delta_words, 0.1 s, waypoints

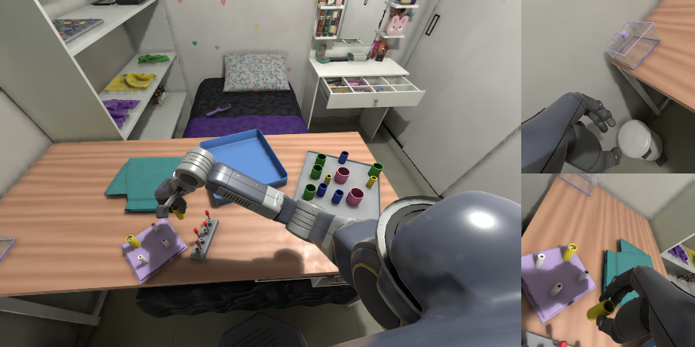R -247 529 322, 1 100 0, -94 1 33, 14, tips 15 33 124, 24 64 125, 6 60 125, -11 43 56, -22 41 51. L -579 499 -20, 0 100 0, 98 0 -19, 29, tips 14 -25 124, 24 -69 125, 6 -69 125, -10 -40 66, -21 -39 60. Base. Head -26 49. Camera 665, 0 75 66, 100 0 0

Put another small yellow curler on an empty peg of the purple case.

R left 55 near 5 ccw 6 close 14t501510498i499494499m500497499r500500500l501500501 L right 0 ccw 1 open 1t500501500m500500500r500500500l499499499 B500500500
